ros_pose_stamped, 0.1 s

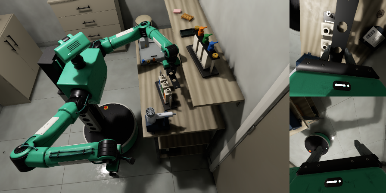R 403 -565 330, 0 0 -100, 0 -100 0, 110. L 635 125 224, 0 0 -100, 94 35 0, 45. Base. Camera 650 -773 1250, -15 55 -82, 99 11 -10
right_pose: {position: {x: 0.4032, y: -0.5652, z: 0.3303}, orientation: {x: -1.000, y: 0.000, z: 0.001, w: 0.001}}
right_gripper: {position: 0.1100}
left_pose: {position: {x: 0.6345, y: 0.1245, z: 0.2239}, orientation: {x: -0.572, y: -0.821, z: 0.000, w: 0.000}}
left_gripper: {position: 0.0450}
base: {forward: 0.0000, left: 0.0000, turn_left: 0.000}

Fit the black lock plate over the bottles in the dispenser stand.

right_pose: {position: {x: 0.4031, y: -0.5651, z: 0.3304}, orientation: {x: -1.000, y: 0.000, z: 0.000, w: 0.001}}
left_pose: {position: {x: 0.6278, y: 0.1176, z: 0.2171}, orientation: {x: -0.571, y: -0.821, z: 0.000, w: 0.000}}
left_gripper: {position: 0.0374}
base: {forward: -0.0001, left: 0.0002, turn_left: 0.000}
